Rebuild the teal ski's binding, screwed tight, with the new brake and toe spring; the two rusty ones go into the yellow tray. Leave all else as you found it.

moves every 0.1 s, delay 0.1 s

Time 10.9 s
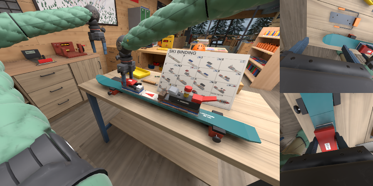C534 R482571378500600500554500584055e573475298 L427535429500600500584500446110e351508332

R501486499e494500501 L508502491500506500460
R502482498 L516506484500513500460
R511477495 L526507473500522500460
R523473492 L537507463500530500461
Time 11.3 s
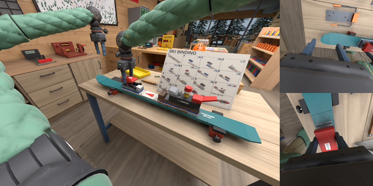C534 R484564377500600500554500584055e574471295 L434538423500600500573500431045e351510332

R538475488 L543505458500534500500
R547480485e534492485 L543505458500535500500
R551484484e536493483 L543505458500536499500
R551487485e536496483 L542505459500536499500
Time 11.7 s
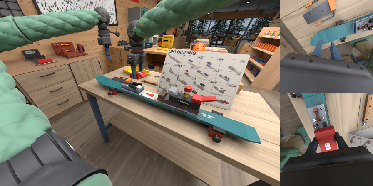C534 R502556372500600501554500584055e590466286 L452542406499600501529501404027e351510334

R552490485e537499482 L542507458499536500500
R553491484e538500481 L543508458499536500500
R554492483e538502480 L543510458500536499500
R552494484e535504481 L541512460500534499500
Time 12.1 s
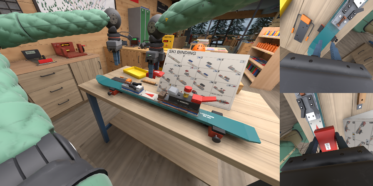C534 R524552366500600500554500584055e607464275 L469546389499600501476501403027e356504336

R544498487e529505485 L535519466499529499500
R531504490e520506493 L526524475499521500500
R516518494e509510504 L513523487499512499500
R505530497e503513512 L504517495
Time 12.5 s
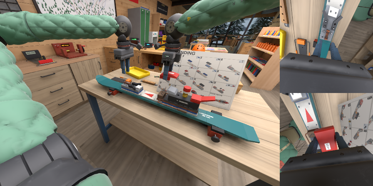C534 R538555363500600500554500584055e617465269 L480555379499600500446500416027e360502341

R499531499e500513516 L500508499500500499500
R500523499e500511514
R501512498e500508510 L501498497
hold
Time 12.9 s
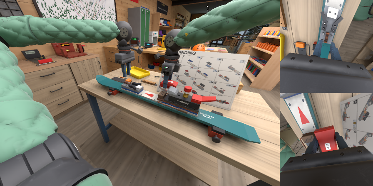C534 R538566362500600500554500584055e618468272 L481557378500600500446500416027e360503340

hold
hold
hold
hold
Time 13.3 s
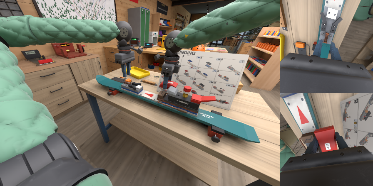C534 R538566362500600500554500584055e617468272 L480557378500600500446500416027e360503341

L501498498
L501497497
hold
hold
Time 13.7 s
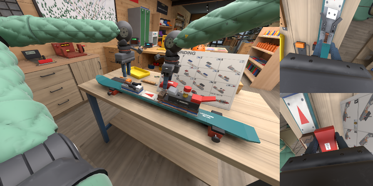C534 R538566362500600500554500584055e617468272 L481557378500600500446500416027e360503341

hold
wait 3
L500507499
L500516500
L500524500
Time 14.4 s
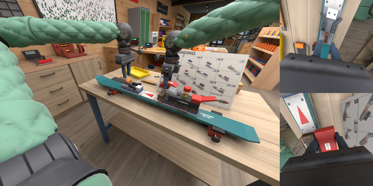C534 R538566362500600500554500584055e617469272 L481561378500600500446500416027e360504341

L500527500
L500521499
L500512498
R500498498 L500504498
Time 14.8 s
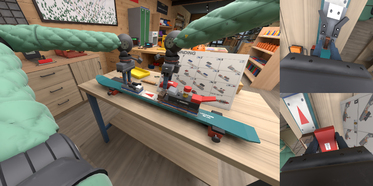C534 R538566362500600500554500584055e617468272 L480570378500600500446500416027e360507343

hold
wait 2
L501499499500500500473
hold
hold
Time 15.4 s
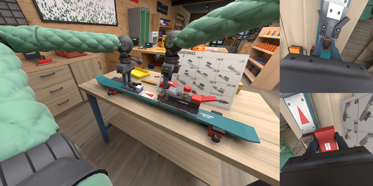C534 R538566362500600500554500584055e617468272 L481571378500600500446500416024e360507343

hold
hold
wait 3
L500496499
L500491499
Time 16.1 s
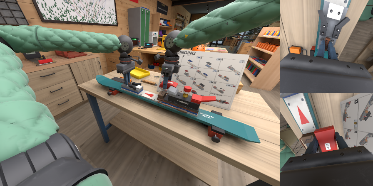C534 R538566362500600500554500584055e617468272 L481571378500600500446500416011e360507343

L501482502
L503476508501501500500
L507476523500503500500
L510480537500504500500e523483512
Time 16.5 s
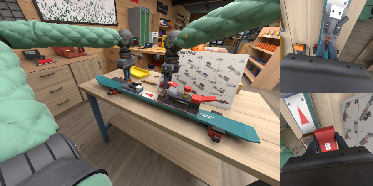C534 R538566362500600500554500584055e618468272 L482562384500600500445500417011e363502343

L512485546500505500500e527485516
L513490549501505500500e530486518
L514494550501505500500
L513496551501505500500
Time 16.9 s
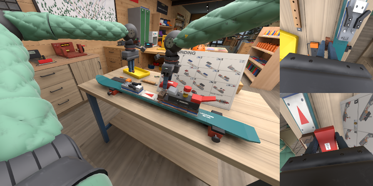C534 R538566362500600500554500584055e617468272 L487558405500600499439499421011e374495349

L513498550501506500500
L514500551501506500500
L514503551501505500500
L513506550502505500500
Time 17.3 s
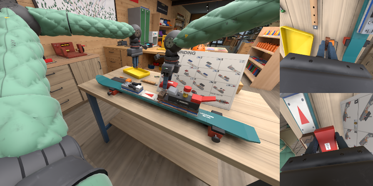C534 R538566362500600500554500584055e617468272 L493559427499600499432499426011e388492357

L513509550502506500500
L512512547501505499500
L510519539501504499500
L507523527501503500500
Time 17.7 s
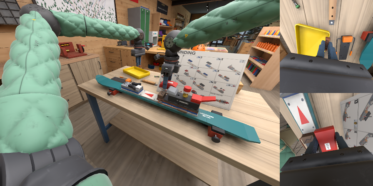C534 R538566362500600500554500584055e617468272 L498565447500600500427500431011e401494365

L504521515
L501515504
L499506498
hold
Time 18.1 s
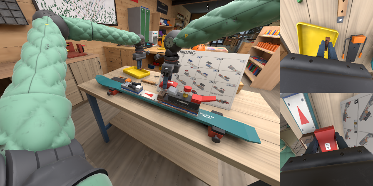C534 R538566362500600500554500584055e617468271 L498572451500600500426500433011e403496368

hold
L501499499
hold
hold
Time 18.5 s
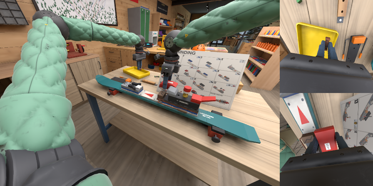C534 R538566362500600500554500584055e617468272 L499573451500600500426500432011e404497368

L497508497
L495520495
L495532496500500499500
L497538497
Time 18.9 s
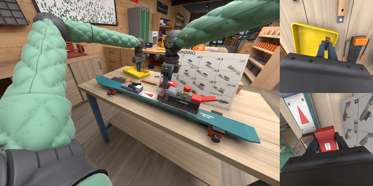C534 R538566362500600500554500584055e617468272 L497581450500600500426500433011e402500369

L499531498
L500517498
L500505498
R500498498
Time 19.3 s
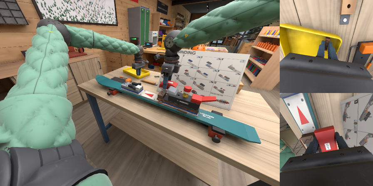C534 R538566362500600500554500584055e617468271 L497590450501600500426501432011e402503370

hold
hold
L500499499500500500510
hold
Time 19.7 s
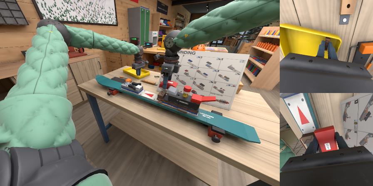C534 R538566362500600500554500584055e617468272 L497590450501600500426501432011e402503371

hold
hold
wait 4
L501497499
hold
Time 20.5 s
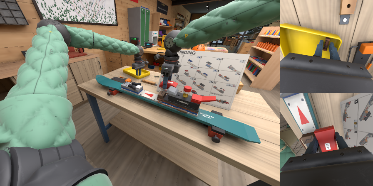C534 R538566362500600500554500584055e617468272 L497591450501600500426501432021e402503371

hold
L500498498
hold
L500496498
L500488499
L501478499
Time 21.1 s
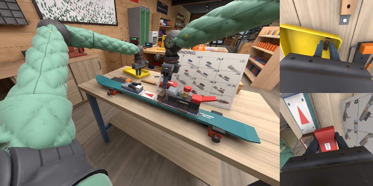C534 R538566362500600500554500584055e617468272 L497590450501600500426501432021e401502370

L508468499500497500500
L518464499500492501509
L533467500500485501500
L546470501500478500500
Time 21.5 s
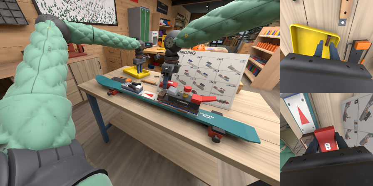C534 R538566362500600500554500584055e617468272 L502577450500600500432500427021e409496370

L552476502500475500500
L555480502500474500500
L554485501500474500500e554503513
L554489501500474500500e549515517
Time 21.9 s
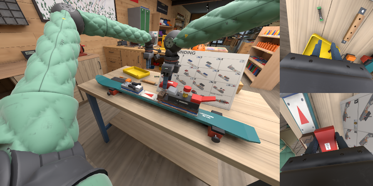C534 R537566362500600500554500584055e616468272 L524568452500600500463500407030e429490372

L543500501500478500500e540521518
L530508501501485500500e532517513
L515512500501492500500
L506512498
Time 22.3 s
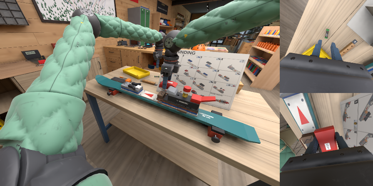C534 R537566362500600500554500584055e616468272 L541569452499600500491500400030e441494376

L500506498
L500501498
hold
hold
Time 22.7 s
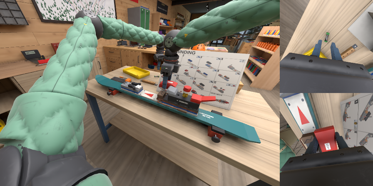C534 R537566362500600500554500584055e616468272 L541572452499600500492500400030e441495377

L500498499
hold
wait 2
L499504498
L498511498500500499500
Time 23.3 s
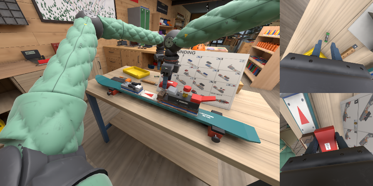C534 R537566362500600500554500584055e616468272 L541573453499600500492500400030e441495377

L496523497
L495531497
L496531497
L499524498
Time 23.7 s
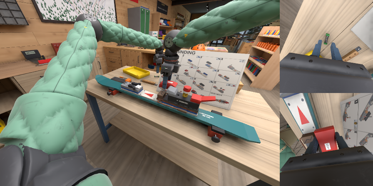C534 R537566362500600500554500584055e616468272 L539584452500600500492500400030e439500379

L500516498
L500510498
L500504499
L500500499
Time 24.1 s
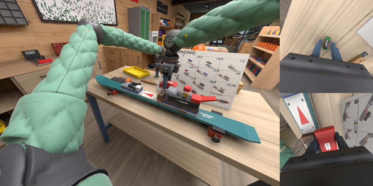C534 R537566362500600500554500584055e616468271 L539591452500600500492500400030e439502380

hold
hold
L500497499500500500470
hold
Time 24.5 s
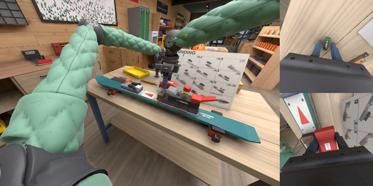C534 R537566362500600500554500584055e616468272 L539591452500600500492500400022e439502380

hold
hold
L500498498
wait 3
L500496499
L500491499
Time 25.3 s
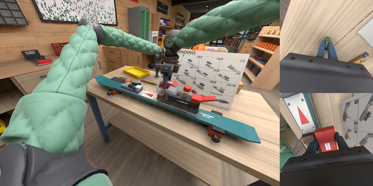C534 R537566362500600500554500584055e616468272 L539591452500600500492500400011e439502380

L500480498
L500470498
L500458498
L501450498
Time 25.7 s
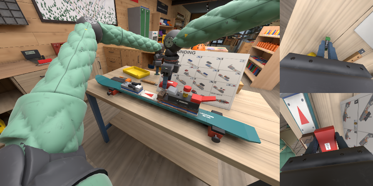C534 R537566362500600500554500584055e616468271 L539582452500600500492500400011e438498378

L501446499
L501446499
L500449499
L499451497500501500500
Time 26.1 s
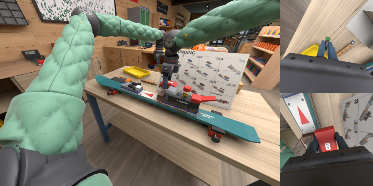C534 R537566362500600500554500584055e616468272 L539560452500600500492500400011e438490374

L493459489500502500500
L485467480500503500500
L475478468500505500500
L468486460500507501500
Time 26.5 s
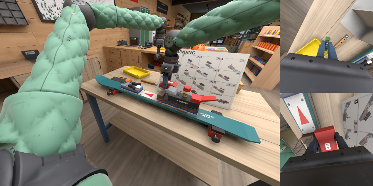C534 R537566362500600500554500584055e616468272 L535544446501600500488500401011e429485369

L465492455500508501500
L465497454500509500500
L465501455499509500500
L465503455499508501500
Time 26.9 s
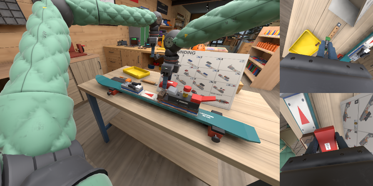C534 R537566362500600500554500584055e617468272 L520542428501600501476501403011e407484362

L466505455499508501500
L466506455499508500500
L465508455499508500500
L465509455499508501500
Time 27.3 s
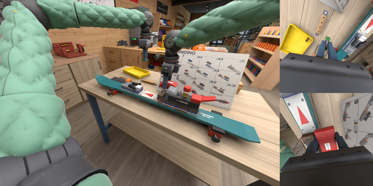C534 R538566362500600500554500584055e617468272 L505545409501600501465501406011e387490355

L465512455500508501500
L466514456500508501500
L466518456499508501500e462536491
L468522458499507500500
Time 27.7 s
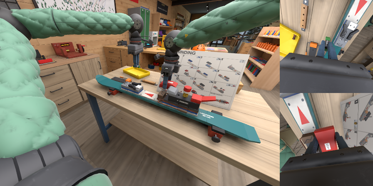C534 R538566362500600500554500584055e617468272 L491551391500600501454501411011e369502349

L473528466499506500500
L481530475499505501500
L491525485
L497516493
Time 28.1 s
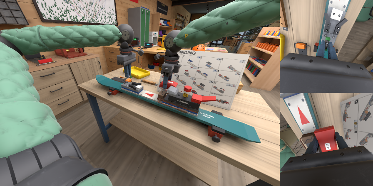C534 R538566362500600500554500584055e618468272 L481563379500600500447500415011e360515347

L500506498500500500500
hold
hold
L500499498
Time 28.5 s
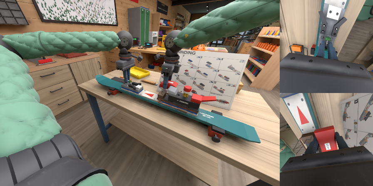C534 R538566362500600500554500584055e617468272 L480566378500600500447500415011e359516347

L500501499
L500503500501500499500
L500503500
L499503499
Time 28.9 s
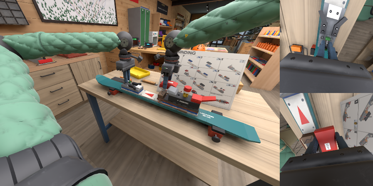C534 R538566362500600500554500584055e617468272 L480568378500600501447501415011e358518347

L500503498
L501504498
L501504499
L500503499
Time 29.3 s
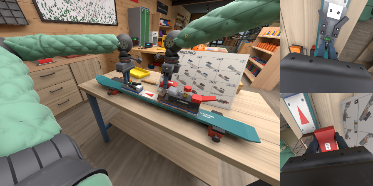C534 R538566362500600500554500584055e617468272 L480570378500600501447501415011e358518347

hold
hold
L500498499
hold
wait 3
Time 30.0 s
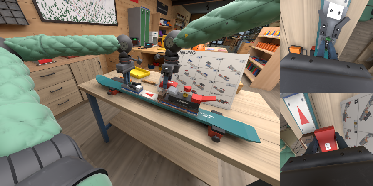C534 R538566362500600500554500584055e617468272 L480570378501600500447501415011e358518347

hold
hold
hold
L500498499500500500514
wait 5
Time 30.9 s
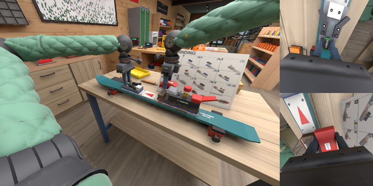C534 R538566362500600500554500584055e617468272 L480570379501600500447501415025e358518347

R501488499 L500490498
R501478499 L500481499
R500468498 L499474503
R498464498e495494497 L496473510
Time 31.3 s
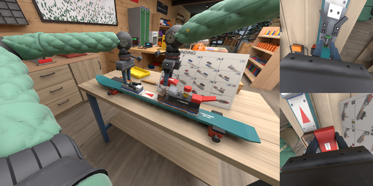C534 R538558362500600500554500584055e618467270 L480564379501600500447501415025e358516346

R490474501e488495504 L490482525
R478488505e480500515 L485492540
R463498510e470503525 L482500549500500501500
R452501513e463504530 L481504551
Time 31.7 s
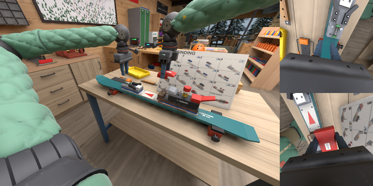C534 R529552365500600500554500584055e610464273 L474560395500600500447500415025e358517347

R448502513e459506532 L481505549
R446502513e457508532 L482506549
R447504513e456511532 L482508549
R447506513e455513532 L483508547
